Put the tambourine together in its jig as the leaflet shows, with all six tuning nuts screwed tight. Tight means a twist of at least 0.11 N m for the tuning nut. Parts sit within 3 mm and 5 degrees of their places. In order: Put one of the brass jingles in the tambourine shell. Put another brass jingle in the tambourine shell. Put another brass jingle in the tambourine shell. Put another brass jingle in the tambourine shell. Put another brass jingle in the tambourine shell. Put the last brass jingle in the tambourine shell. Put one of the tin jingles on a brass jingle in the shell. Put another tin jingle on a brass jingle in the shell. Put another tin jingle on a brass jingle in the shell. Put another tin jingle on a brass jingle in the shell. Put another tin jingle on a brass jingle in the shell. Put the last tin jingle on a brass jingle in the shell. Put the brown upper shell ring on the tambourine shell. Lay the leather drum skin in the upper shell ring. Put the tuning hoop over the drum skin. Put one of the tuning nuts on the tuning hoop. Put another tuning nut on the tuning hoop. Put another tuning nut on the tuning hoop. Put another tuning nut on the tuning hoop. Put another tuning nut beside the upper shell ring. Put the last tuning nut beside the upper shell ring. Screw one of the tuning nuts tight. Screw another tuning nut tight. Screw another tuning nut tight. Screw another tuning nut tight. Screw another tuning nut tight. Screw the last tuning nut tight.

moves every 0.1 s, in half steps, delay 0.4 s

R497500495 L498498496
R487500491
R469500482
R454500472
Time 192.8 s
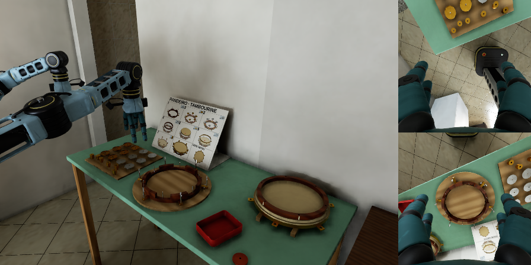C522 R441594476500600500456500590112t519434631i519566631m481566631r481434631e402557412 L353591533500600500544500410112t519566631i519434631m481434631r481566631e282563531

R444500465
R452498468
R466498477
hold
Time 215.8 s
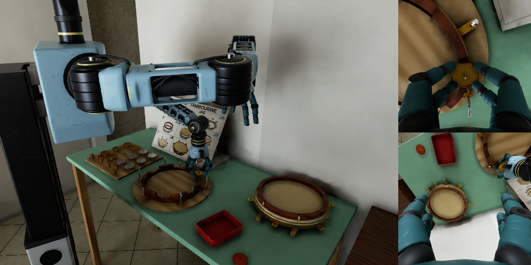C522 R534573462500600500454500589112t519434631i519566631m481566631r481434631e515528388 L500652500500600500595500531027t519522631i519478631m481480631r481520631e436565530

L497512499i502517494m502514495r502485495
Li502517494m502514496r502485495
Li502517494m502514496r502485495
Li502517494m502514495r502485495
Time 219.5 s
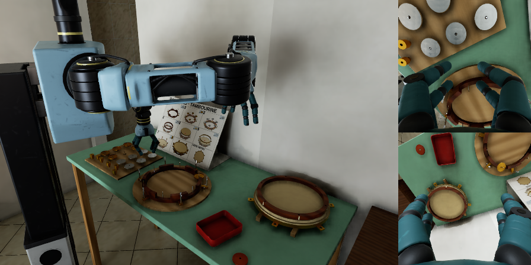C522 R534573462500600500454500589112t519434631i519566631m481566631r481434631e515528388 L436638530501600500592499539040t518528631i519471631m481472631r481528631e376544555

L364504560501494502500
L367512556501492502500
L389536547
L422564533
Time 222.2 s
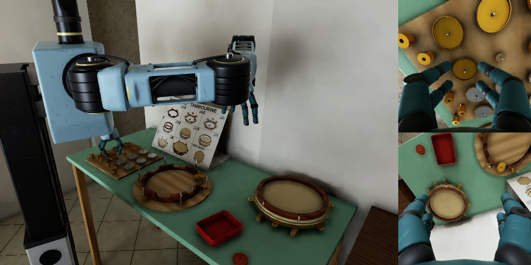C522 R534573462500600500454500589112t519434631i519566631m481566631r481434631e515528388 L390654550500600500588500547040t518528631i519471631m481472631r481528631e356531548

hold
L499500498t500495500i500505500m500505500r500495500
hold
Li500505500m500505500r500495500
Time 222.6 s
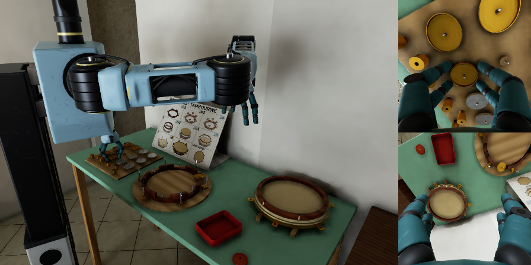C522 R534573462500600500454500589112t519434631i519566631m481566631r481434631e515528388 L390657550500600500588500547040t518528631i519471631m481472631r481528631e358533549

Lt500495500i500505500m500505500r500495500
Li500505500m500505500r500495500
Lt500501500i500501500m500502500r500499500
Lt500497499i500507498m500506498r500494498
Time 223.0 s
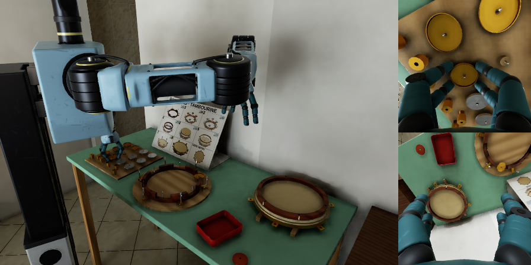C522 R534573462500600500454500589112t519434631i519566631m481566631r481434631e515528388 L390657550500600500588500547032t518524631i519475631m481475631r481525631e358533549

Lt500493498i500513496m500512496r500488496
Lt500488496i500517494m500517494r500482494
hold
L498486496t500491497
L498462496i500512496r500488496
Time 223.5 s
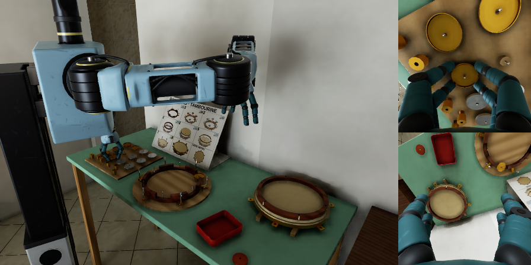C522 R534573462500600500454500589112t519434631i519566631m481566631r481434631e515528388 L390657550500600500588500547030t518523631i519477631m481477631r481523631e358533549

L502428495i500509497r500491497
L511398490500502500500r500493498
L531394473500506500500
L564418450500508500500
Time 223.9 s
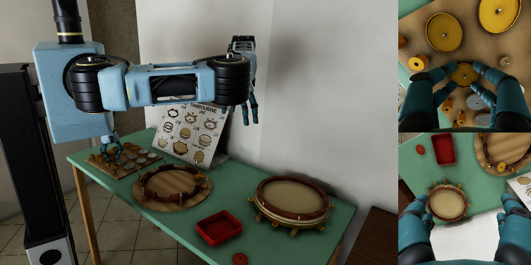C522 R534573462500600500454500589112t519434631i519566631m481566631r481434631e515528388 L390657550500600500589500547021t519520630i519483630m481480630r481517630e358533549

L594450428500508500500
L614476415500508500500r500490496
L619488408500508500500
L620494401500508500500
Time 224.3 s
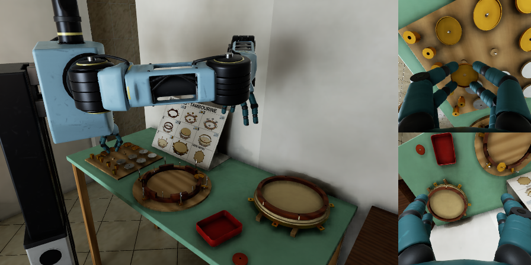C522 R534573462500600500454500589112t519434631i519566631m481566631r481434631e515528388 L391644549500600500589500546021t519520630i519483630m481480630r481517630e351524545

L614496393500508500500
L606496386500508500500i501512496
L598496379499508498500e616584531
L587498371499508498500i501513496m501514495r501486495e626580524
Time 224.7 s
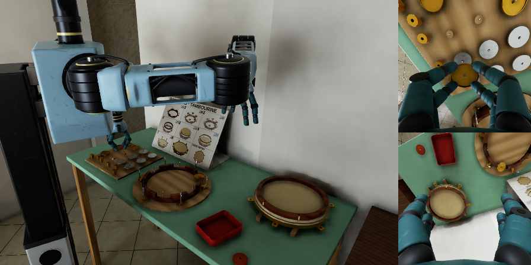C522 R534573462500600500454500589112t519434631i519566631m481566631r481434631e515528388 L407639538500600500591500542022t520520630i519481630m481480630r481519630e355528548

L577498365499508498500e635582510
L567498361500508500500
L560498358500508500500
L557498355500508500500
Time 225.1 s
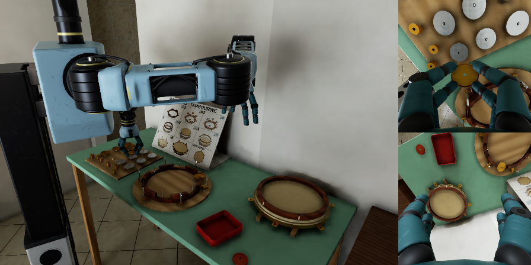C522 R534573462500600500454500589112t519434631i519566631m481566631r481434631e515528388 L424638522500600500592500538023t520520630i519480630m481481630r481520630e369541554

L549516370499508498500
L538544398499506498500
L524556432
L512544462
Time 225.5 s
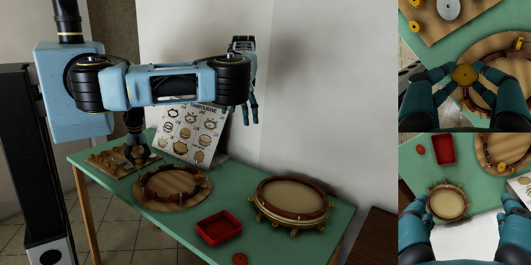C522 R534573462500600500454500589112t519434631i519566631m481566631r481434631e515528388 L435638501500600500594500534024t520520630i519480630m481480630r481520630e390554555

L504524485i501514495m501514495r501486495
Li501514495m501514495r501486495
Li501514495m501514495r501486495
Li501513495m501514495r501486495
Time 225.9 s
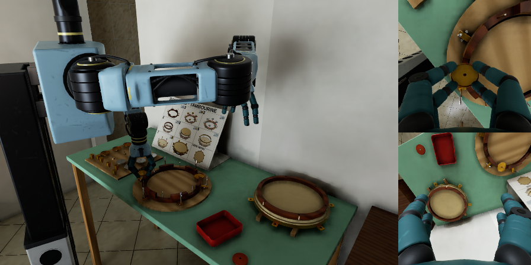C522 R534573462500600500454500589112t519434631i519566631m481566631r481434631e515528388 L442643484500600501595500531024t520520630i519480630m481480630r481520630e406566547

Li501513495m501514495r501486495
Lt498492498i502513496m502514495r502486495
Li502513496m502514495r502486495
L497500499i502513496m502514495r502486495
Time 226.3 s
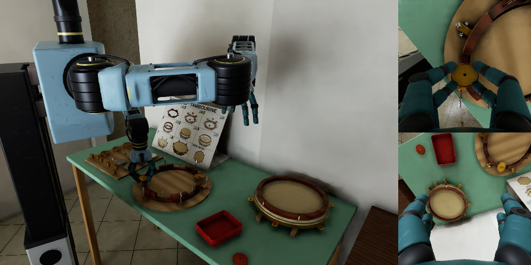C522 R534573462500600500454500589112t519434631i519566631m481566631r481434631e515528388 L443646482500600500595500531024t520520630i519480630m481480630r481520630e408568545

Li502513496m502514495r502486495
Li502513496m502514495r502486495
Li502513496m502514495r502486495
Li502513496m502514495r502486495
Li502513496m502514495r502486495
Li502513496m502514495r502486495
Li502513496m502514495r502486495
L499500498i502513496m502514495r502486495
L499504498i502513496m502514495r502486495
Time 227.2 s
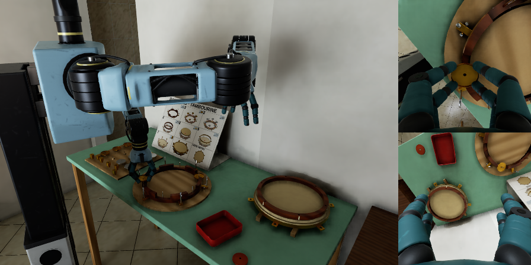C522 R534573462500600500454500589112t519434631i519566631m481566631r481434631e515528388 L443646482500600500595500531024t519520630i519480630m481480630r481520630e407568546

L499508498i502513496m502514495r502486495
L499512498i502513496m502514495r502486495
L497514499i502513496m502514495r502486495
L497514499i502513496m502514495r502486495
L497514499i502513496m502514495r502486495
L497516499i502513496m502514495r502486495
L499516498i502513496m502514495r502486495
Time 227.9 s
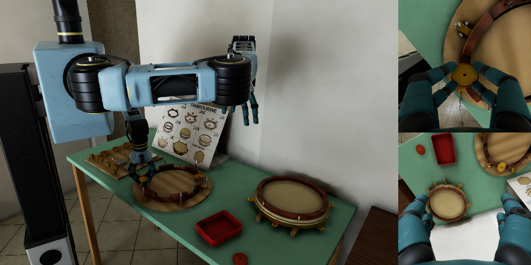C522 R534573462500600500454500589112t519434631i519566631m481566631r481434631e515528388 L443648482500600500595500531024t519520630i519480630m481480630r481520630e407569545

L499516498i502513496m502514495r502486495
L499516498i502513496m502514495r502486495
L497516499i502513496m502514495r502486495e507500496
L498516501t499491497i502513496m502514495r502486495
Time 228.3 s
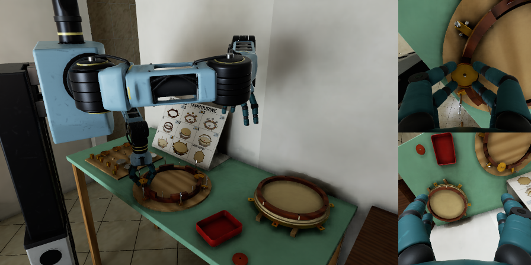C522 R534573462500600500454500589112t519434631i519566631m481566631r481434631e515528388 L443650482500600500595500531024t519520630i519480630m481480630r481520630e407570545

L500514500i502513496m502514495r502486495
L499514498i502513496m502514495r502486495
L499514498i503513496m503514495r503486495
L497512499i503513496m503514495r503486495
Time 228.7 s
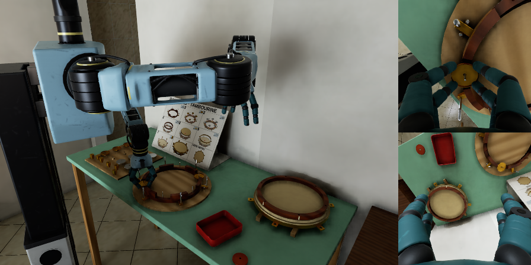C522 R534573462500600500454500589112t519434631i519566631m481566631r481434631e515528388 L443653482500600500595500531024t519520630i519480630m481480630r481520630e408571544

Li503513496m503514495r503486495
Li503513496m503514495r503486495
Li503513496m503514495r503486495
Li503513496m503514495r503486495
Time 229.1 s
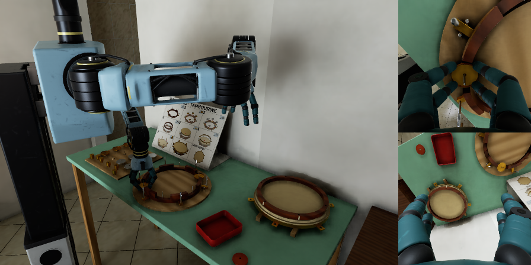C522 R534573462500600500454500589112t519434631i519566631m481566631r481434631e515528388 L443655482500600500595500531024t519520630i519480630m481480630r481520630e408571543

Li503513496m503514495r503486495
Lt499493498i502511497m502512496r502488496
Lt499497499i501505499m501505499r501495499
Lt500501500i500499500m500499500r500501500
Lt500503500i500497500m500497500r500503500
Lt500505500i500495500m500495500r500505500
Lt500506500i500494500m500494500r500506500
L499498498t499506500i500494500m500493500r500506500
Lt499503500i500497500m500496500r500503500
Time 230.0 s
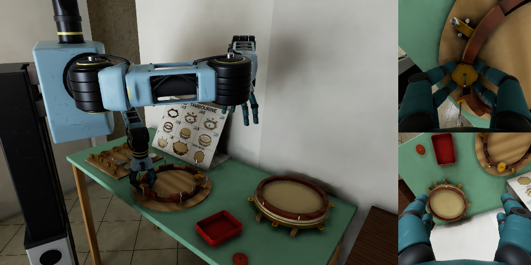C522 R534573462500600500454500589112t519434631i519566631m481566631r481434631e515528388 L443656482500600500595500531026t519521630i519478631m481479631r481521631e408571543

L499496498
L499470498
L498436501
L492408520500506500500
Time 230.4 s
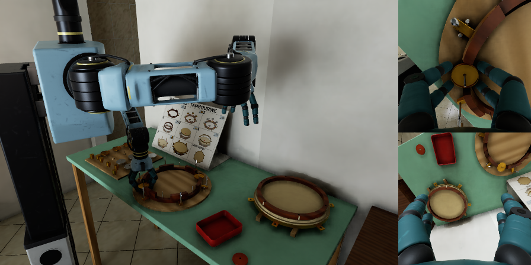C522 R534573462500600500454500589112t519434631i519566631m481566631r481434631e515528388 L443656482500600500595500531039t519528630i519472631m481473631r481528631e408571543

L484400544501512502500
L474420578501520502500
L464450606501526502500
L457476627500530500500
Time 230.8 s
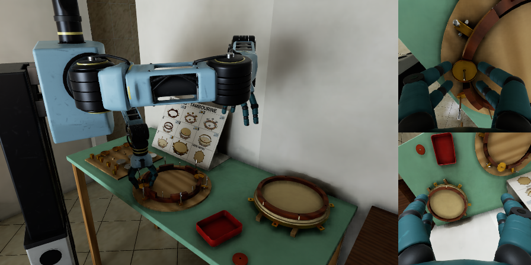C522 R534573462500600500454500589112t519434631i519566631m481566631r481434631e515528388 L443650482500600500595500531040t518528630i519472631m481472631r481528631e408570544

L453490638500532500500
L450496642500532500500
L451498643502532499500
L451498643502532499500
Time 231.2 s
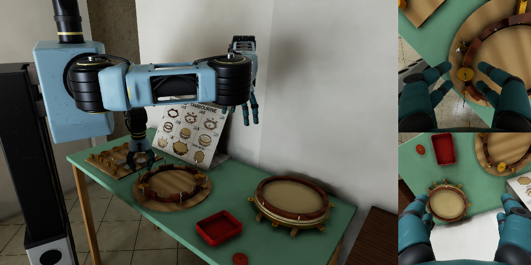C522 R534573462500600500454500589112t519434631i519566631m481566631r481434631e515528388 L439639494500600500598500521040t518528630i519472631m481472631r481528631e400560552

L453498642502532499500
L453498642502532499500
L453498642502532499500
L453498642502532499500
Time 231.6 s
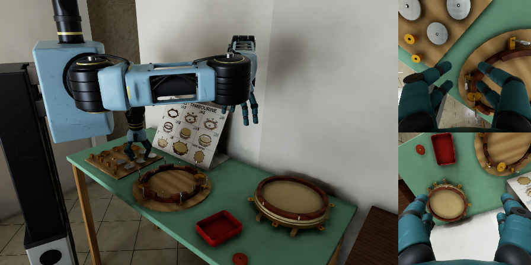C522 R534573462500600500454500589112t519434631i519566631m481566631r481434631e515528388 L432638516500600500600500504040t518528630i519472631m481472631r481528631e381547556

L453498642502532499500
L453498642502532499500
L453500642503532501500
L452504641503532501500
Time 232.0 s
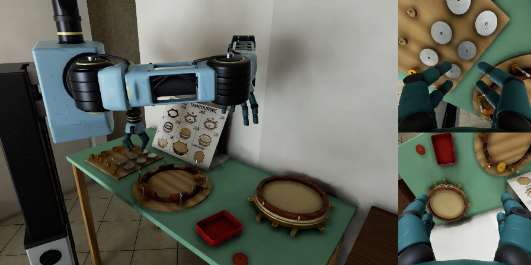C522 R534573462500600500454500589112t519434631i519566631m481566631r481434631e515528388 L425638538500600500599500487040t518528630i519472631m481472631r481528631e367538554

L454514635502532499500
L464542606502530499500
L477570570502524499500
L488568533
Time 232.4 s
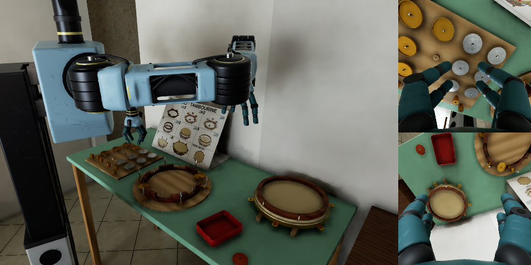C522 R534573462500600500454500589112t519434631i519566631m481566631r481434631e515528388 L418639560500600500596500471040t518528630i519472631m481472631r481528631e361533551

L495546512503508501500
hold
hold
hold
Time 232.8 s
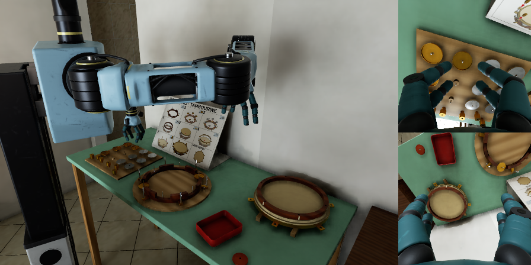C522 R534573462500600500454500589112t519434631i519566631m481566631r481434631e515528388 L413645576500600499590499457040t518528630i519472631m481472631r481528631e363535552

hold
hold
hold
hold
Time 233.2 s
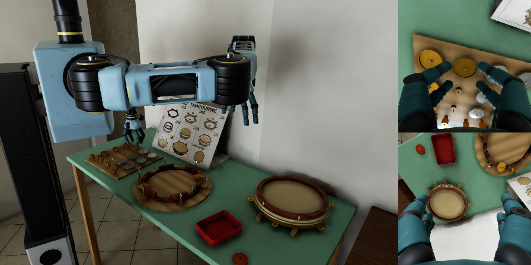C522 R534573462500600500454500589112t519434631i519566631m481566631r481434631e515528388 L412650577500600500589500455040t518528630i519472631m481472631r481528631e366538553

L502498495
hold
hold
hold
L499498498
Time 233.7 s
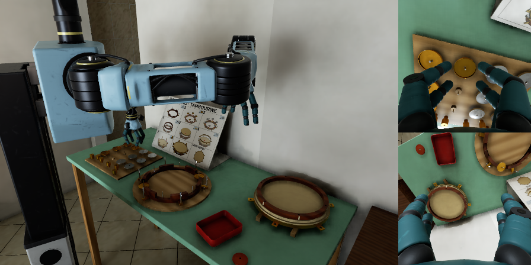C522 R534573462500600500454500589112t519434631i519566631m481566631r481434631e515528388 L412650577500600500589500455040t518528630i519472631m481472631r481528631e367538553

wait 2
L498512496
L498528496
L498540496
L497542499
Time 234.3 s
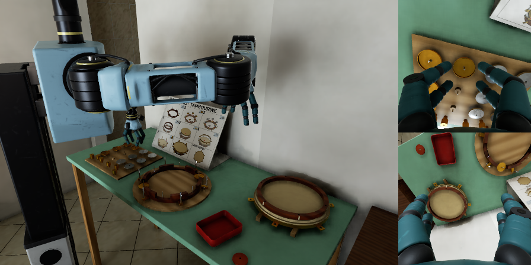C522 R534573462500600500454500589112t519434631i519566631m481566631r481434631e515528388 L413650577500600500589500455040t518528630i519472631m481472631r481528631e367538553

L499530498
hold
L498506496
hold
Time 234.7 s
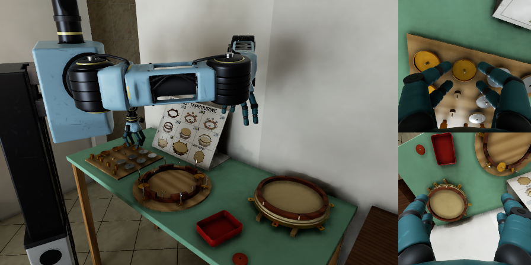C522 R534573462500600500454500589112t519434631i519566631m481566631r481434631e515528388 L413654577500600500589500455040t518528630i519472631m481472631r481528631e368540554

L498500496
hold
Lt500496500i500504500m500505500r500496500
hold
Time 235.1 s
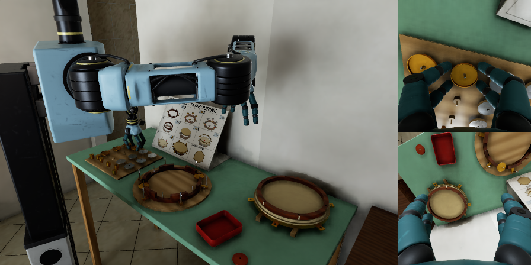C522 R534573462500600500454500589112t519434631i519566631m481566631r481434631e515528388 L413657577500600500589500455040t518528630i519472631m481472631r481528631e370542554

Li500504500r500496500
Lt500496500i500504500m500505500r500496500
Li500504500m500504500r500496500
Lt500497500i500504500m500504500r500496500
Lt500499500i500502499m500503499r500498499
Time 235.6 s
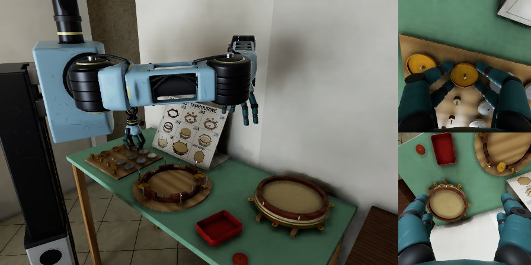C522 R534573462500600500454500589112t519434631i519566631m481566631r481434631e515528388 L412657577500600500589500455034t518525630i519475631m481475631r481525631e371542554

Lt500496499i500508498m500509498r500492498
Lt500491497i500514495m500515495r500486495
Lt500490497i500516495m500516495r500484495
L499494498
L499474498i500514496
L500448496
L503414492500504500500
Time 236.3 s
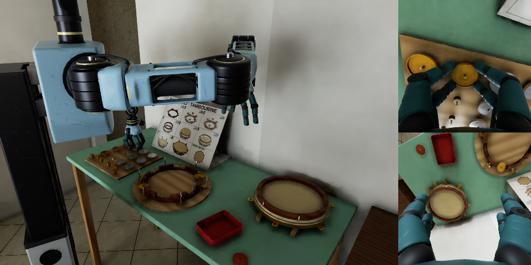C522 R534573462500600500454500589112t519434631i519566631m481566631r481434631e515528388 L412657577500600500589500455028t518522630i519478630m481479631r481522631e371542554

L510392479500508500500
L527404446500512500500
L546430414500512500500
L563462385500512500500
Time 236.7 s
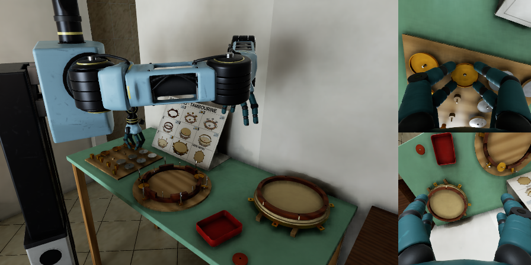C522 R534573462500600500454500589112t519434631i519566631m481566631r481434631e515528388 L412654577500600500589500455027t519522630i519479630m481479631r481522630e369540554

L570482373500514500500
L574492366497514499500
L573496365497514499500
L573496365499512498500
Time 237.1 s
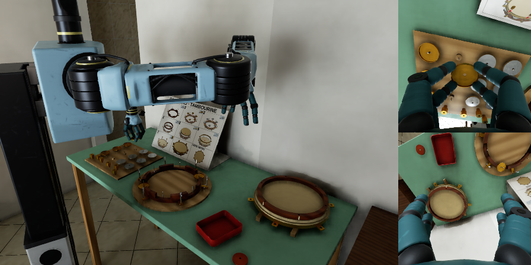C522 R534572462500600500454500589112t519434631i519566631m481566631r481434631e515528388 L416640571500600501587500451027t519521630i519479630m481479631r481522630e362534552

L573498365500512500500
L573498365500514500500e582550517
L573498365500514500500
L573498365499514498500
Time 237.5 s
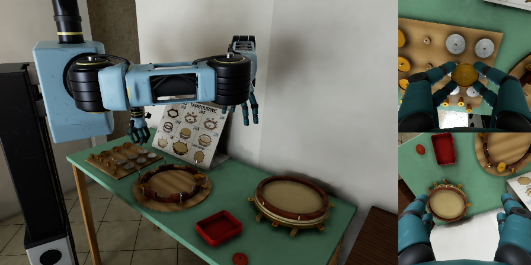C522 R534573462500600500454500589112t519434631i519566631m481566631r481434631e515528388 L427638552500600500583500445027t519521630i519478630m481480631r481521630e366537553

L569504371499512498500
L556530393497512499500
L539554422499510498500
L521552453
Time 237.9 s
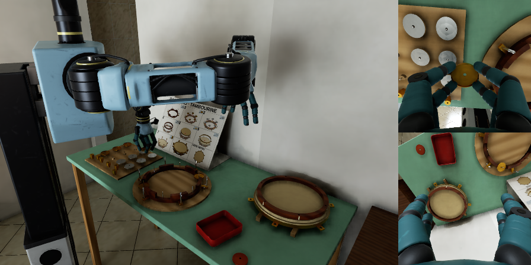C522 R534573462500600500454500589112t519434631i519566631m481566631r481434631e515528388 L438638531500600501579501439027t519521630i519478630m481480631r481521630e377544556

L510534475
hold
hold
hold
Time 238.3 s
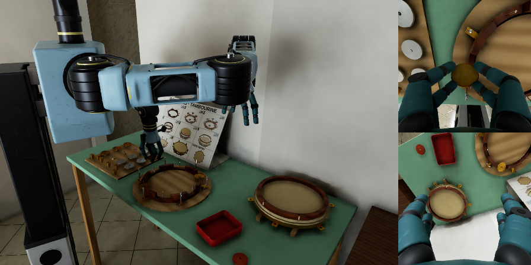C522 R534573462500600500454500589112t519434631i519566631m481566631r481434631e515528388 L448642514500600500575500434027t519521630i519478630m481480631r481521630e392554555

hold
hold
hold
L498500501
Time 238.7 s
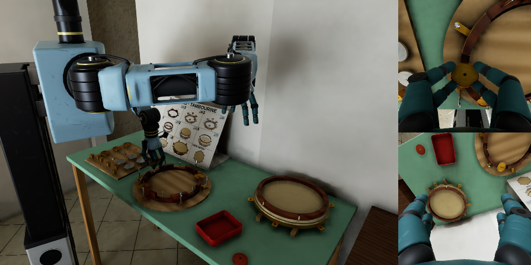C522 R534573462500600500454500589112t519434631i519566631m481566631r481434631e515528388 L449646511501600500574500433027t519521630i519478630m481480631r481521630e395557553

L496500502
hold
hold
hold
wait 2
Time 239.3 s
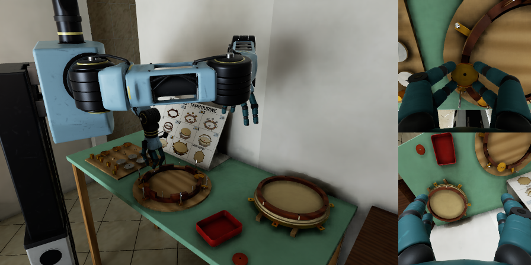C522 R534573462500600500454500589112t519434631i519566631m481566631r481434631e515528388 L449646512501600500574499433027t519521630i519478630m481480631r481521630e395557553

L496502497
L496506497
L496510497
L499512498
L499514498
L499514498
L497514499i501515495m501514495r501486496
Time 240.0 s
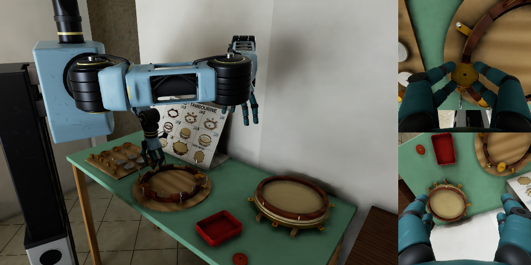C522 R534573462500600500454500589112t519434631i519566631m481566631r481434631e515528388 L449647512501600500574500433027t519521630i519478630m481480631r481521630e395557553

L497514499
L497516499
L499516498
L499516498
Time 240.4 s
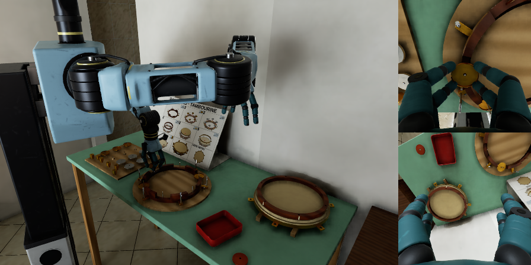C522 R534573462500600500454500589112t519434631i519566631m481566631r481434631e515528388 L449649512501600500574500433027t519521630i519478630m481480631r481521630e395558553

L499514498
L499514498
L499514498
L499514498
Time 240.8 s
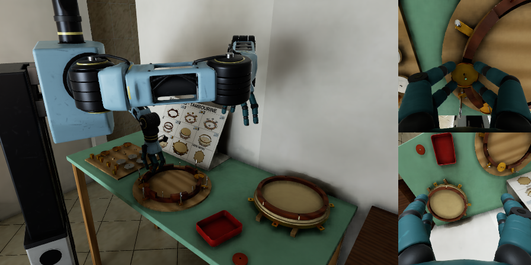C522 R534573462500600500454500589112t519434631i519566631m481566631r481434631e515528388 L449652512501600500574500433027t519521630i519478630m481480631r481521631e396559552

L499512498
hold
Li501515495m501514495r501486495
hold
